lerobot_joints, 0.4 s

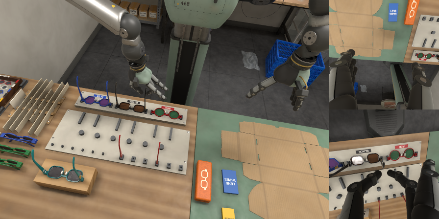R joints 98 46 -108 124 -70 4 78, 402 -166 158, -9 14 -99, 4 99 14, 12, tips 0 -15 144, 23 93 137, 0 15 146, -23 93 137. L joints 137 46 -131 113 -75 27 -121, 486 290 327, 0 0 -100, 0 -100 0, 126, tips 0 76 145, 23 -74 147, 0 -74 147, -23 -74 147. Torso joints 782. Base. Camera 991 -34 815, -61 -4 -79, -16 98 8
{"right_j1.pos": 97.7, "right_j2.pos": 46.4, "right_j3.pos": -108.5, "right_j4.pos": 124.0, "right_j5.pos": -69.7, "right_j6.pos": 4.2, "right_j7.pos": 78.4, "right_grip.pos": 9, "right_thumb_x.pos": 0.0, "right_thumb_y.pos": -14.9, "right_thumb_z.pos": 144.2, "right_index_x.pos": 23.0, "right_index_y.pos": 92.7, "right_index_z.pos": 137.4, "right_middle_x.pos": 0.0, "right_middle_y.pos": 14.7, "right_middle_z.pos": 146.4, "right_ring_x.pos": -23.0, "right_ring_y.pos": 92.6, "right_ring_z.pos": 137.5, "left_j1.pos": 137.3, "left_j2.pos": 46.4, "left_j3.pos": -131.0, "left_j4.pos": 112.9, "left_j5.pos": -74.6, "left_j6.pos": 26.7, "left_j7.pos": -121.3, "left_grip.pos": 100, "left_thumb_x.pos": 0.0, "left_thumb_y.pos": 75.7, "left_thumb_z.pos": 144.9, "left_index_x.pos": 23.0, "left_index_y.pos": -74.0, "left_index_z.pos": 146.6, "left_middle_x.pos": 0.0, "left_middle_y.pos": -74.0, "left_middle_z.pos": 146.6, "left_ring_x.pos": -23.0, "left_ring_y.pos": -74.0, "left_ring_z.pos": 146.6, "t1.pos": 781.9, "forward.pos": 0.0, "left.pos": 0.0, "turn_left.pos": 0.0}

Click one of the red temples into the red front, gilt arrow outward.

{"right_j1.pos": 99.8, "right_j2.pos": 43.6, "right_j3.pos": -107.4, "right_j4.pos": 111.3, "right_j5.pos": -72.1, "right_j6.pos": 10.7, "right_j7.pos": 69.2, "right_grip.pos": 10, "right_thumb_x.pos": 0.0, "right_thumb_y.pos": -16.0, "right_thumb_z.pos": 144.7, "right_index_x.pos": 23.0, "right_index_y.pos": 102.1, "right_index_z.pos": 130.0, "right_middle_x.pos": 0.0, "right_middle_y.pos": 14.6, "right_middle_z.pos": 146.3, "right_ring_x.pos": -23.0, "right_ring_y.pos": 102.6, "right_ring_z.pos": 129.0, "left_j1.pos": 137.2, "left_j2.pos": 46.3, "left_j3.pos": -131.0, "left_j4.pos": 112.8, "left_j5.pos": -74.5, "left_j6.pos": 26.7, "left_j7.pos": -121.4, "left_grip.pos": 100, "left_thumb_x.pos": 0.0, "left_thumb_y.pos": 75.7, "left_thumb_z.pos": 144.9, "left_index_x.pos": 23.0, "left_index_y.pos": -74.0, "left_index_z.pos": 146.6, "left_middle_x.pos": 0.0, "left_middle_y.pos": -74.0, "left_middle_z.pos": 146.6, "left_ring_x.pos": -23.0, "left_ring_y.pos": -74.0, "left_ring_z.pos": 146.6, "t1.pos": 781.9, "forward.pos": 0.0, "left.pos": 0.1, "turn_left.pos": 0.0}
